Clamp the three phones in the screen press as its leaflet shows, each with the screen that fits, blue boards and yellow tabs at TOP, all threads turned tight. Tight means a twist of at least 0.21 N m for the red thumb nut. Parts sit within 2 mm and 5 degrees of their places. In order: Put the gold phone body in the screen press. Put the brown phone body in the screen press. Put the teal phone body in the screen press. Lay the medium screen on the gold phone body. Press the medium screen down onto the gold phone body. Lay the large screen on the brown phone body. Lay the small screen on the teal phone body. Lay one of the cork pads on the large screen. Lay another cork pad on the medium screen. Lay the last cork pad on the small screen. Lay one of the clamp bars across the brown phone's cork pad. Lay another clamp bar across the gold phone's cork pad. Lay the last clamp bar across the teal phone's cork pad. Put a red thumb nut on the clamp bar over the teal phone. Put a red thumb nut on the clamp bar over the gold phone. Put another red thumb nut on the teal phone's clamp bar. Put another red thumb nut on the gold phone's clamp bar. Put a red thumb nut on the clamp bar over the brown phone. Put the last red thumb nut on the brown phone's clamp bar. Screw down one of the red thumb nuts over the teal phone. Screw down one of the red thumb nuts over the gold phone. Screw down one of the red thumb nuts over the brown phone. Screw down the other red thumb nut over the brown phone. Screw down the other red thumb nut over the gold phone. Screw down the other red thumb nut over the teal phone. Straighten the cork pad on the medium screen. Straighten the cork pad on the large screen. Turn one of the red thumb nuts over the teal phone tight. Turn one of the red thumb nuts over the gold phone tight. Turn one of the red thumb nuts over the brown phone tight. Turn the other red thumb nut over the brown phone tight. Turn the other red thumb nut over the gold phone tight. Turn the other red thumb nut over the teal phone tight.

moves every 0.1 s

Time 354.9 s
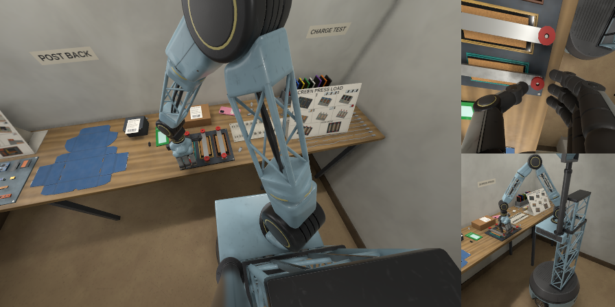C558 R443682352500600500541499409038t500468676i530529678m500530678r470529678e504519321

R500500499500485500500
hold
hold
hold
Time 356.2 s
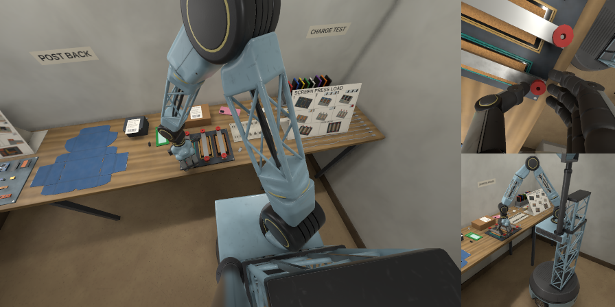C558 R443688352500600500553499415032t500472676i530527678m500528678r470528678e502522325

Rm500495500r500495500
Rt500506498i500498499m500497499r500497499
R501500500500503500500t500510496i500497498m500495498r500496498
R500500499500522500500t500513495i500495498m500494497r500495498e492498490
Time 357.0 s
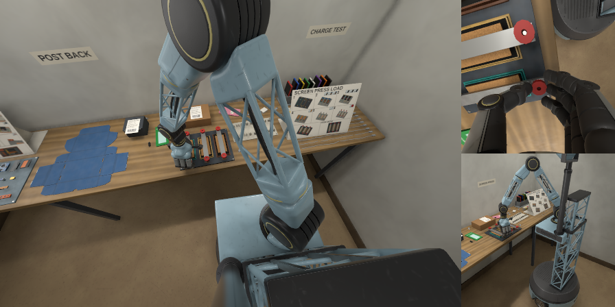C558 R442688353500600499493499400024t500477675i530518676m500525678r470518676e496521318

R499500497500556500500t500513496i500499500r500499500
R498500497500555500500t500512496m500491497
R498500498500555500500t500511496r500501500
R498500498500556500500t500511497i500501501m500493498e482502478
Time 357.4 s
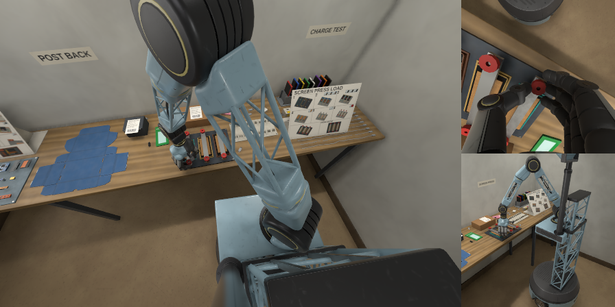C558 R443688353500600499416500446024t500476675i530517676m500524678r470517676e489521310

R497500498500555500500t500510497i500502501r500502501
R497500498500554500500m500494499
R497500499500554500500t500510497m500495499
R497500499500553500500e482505479
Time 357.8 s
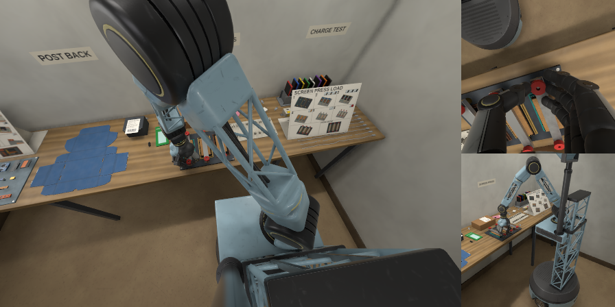C558 R443688353500600499403500525025t500475676i530518676m500523678r470518677e482522302

R497501499500553500500t500509497i500501500r500501500
R497501499500553500500m500495498
R499501502500553500500
R502501504500554499500m500493498e481509479
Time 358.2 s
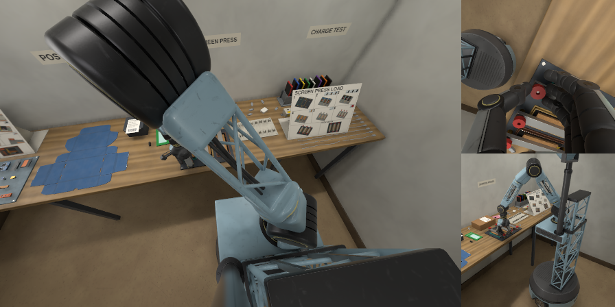C558 R441688352499600499448500586026t500477675i530519676m500526678r470519677e476524294

R506500505500555499500t500508497m500492498r500499500e479510477
R512500505500555498500t500505499i500499500e481510478
R516501504500554498500e482511479
R512501501500553499500t500502500i500500501r500497500e481512478
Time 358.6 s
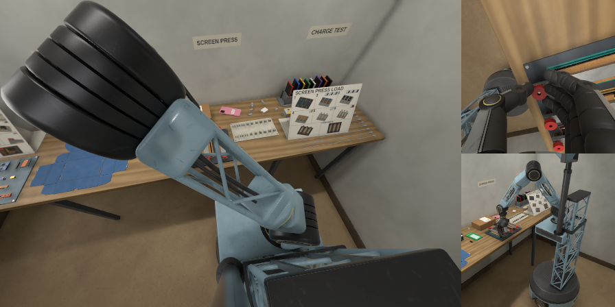C558 R441688353499600499524501597021t500479675i530519676m500524678r470520677e469528285

R508502499500551499500m500495499e481513478
R504503499500549498500e482514479
R503502498499548499500m500494499e481516478
R501502497499548499500t500505499r500501500
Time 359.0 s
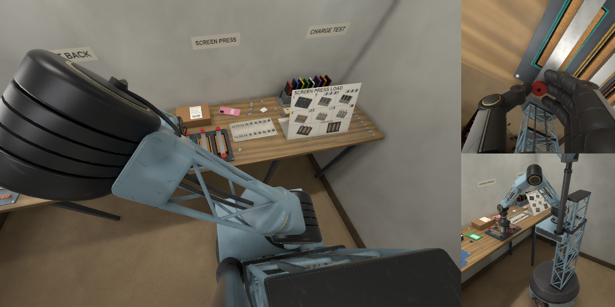C558 R442688352500600499583501555026t500477675i530519677m500526679r470519677e461534276

R500501499500548499500i500501500
R500501500500547500500t500503499m500493498
R500501499500539500500m500493498e486515483
R500500500500522500500t500503499i500501500r500501500
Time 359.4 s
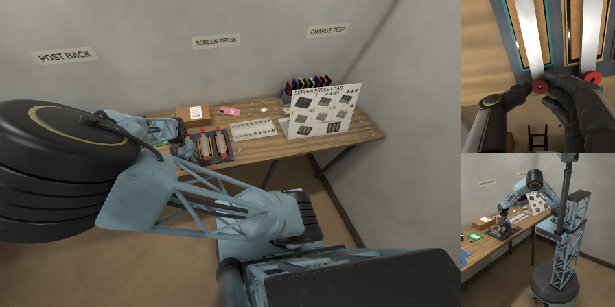C558 R442688352500600499600500492026t500477676i530520677m500526679r470520677e454540268

R500500501
R501500502
Rt500504499m500493498
R501500501500506500500t500508497i500498499m500491497r500497499
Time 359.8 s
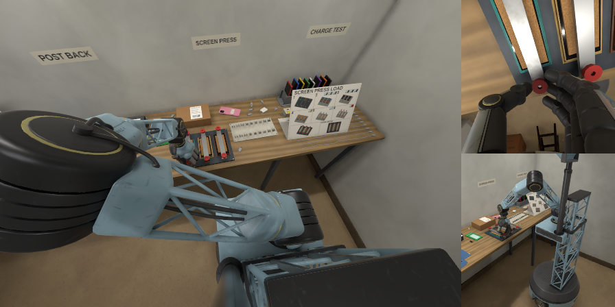C558 R442688352500600499599500486026t500477676i530521677m500526679r470521677e454541267

R501500501500523500500t500515494i500494498m500487496r500494498
R501500501500530499500t500520491i500491497m500485495r500491497
R501500500500518499500t500520492
R502500500500506500500m500484495r500496499
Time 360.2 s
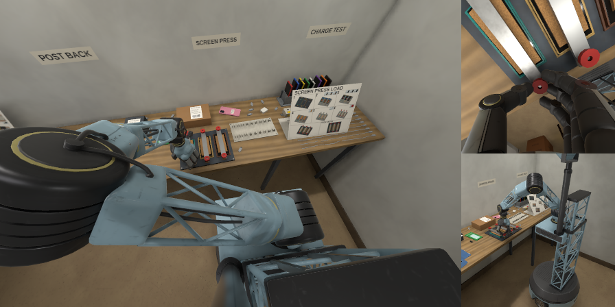C558 R442688352500600500590500457024t500479675i530513675m500526679r470513675e451544264

Rt500517493i500499500
hold
Rt500510496m500490497
Rt500502500m500498500
R502499500t500499500m500501500r500501500
Ri500501500
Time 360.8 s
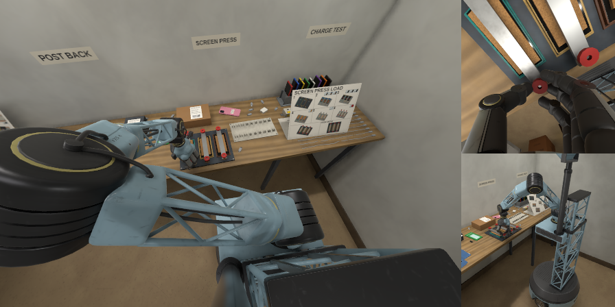C558 R442688352500600500590500456026t500478675i530512675m500527679r470512674e451544264

Rt500500499i500502500m500501500r500502500
Rt500500499m500501500r500502500
Rt500497499i500505500m500504500r500505500
Rt500494500i500511502r500511502
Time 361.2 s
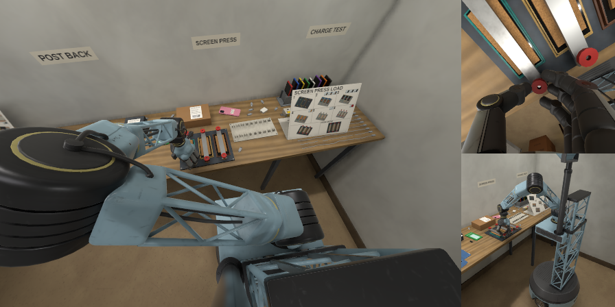C558 R443688352500600500590500456032t500475675i530516675m500530679r470516675e451544264

Rt500492500i500512502m500502499r500512502
R500500499t500495501i500510502m500499499r500510503
Rr500506502
Ri500503501m500498500
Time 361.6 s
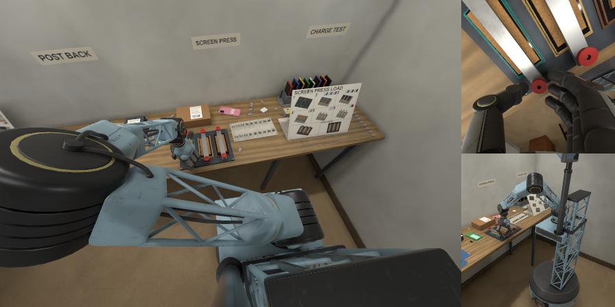C558 R443688352500600500590500456038t500469675i530527677m500530678r470527678e451544264

R500498500500492500500i500503501m500499500r500503501e502498500
R501492500500473500500t500499500
R501487500500457500500
R501485501500452500500e522475512
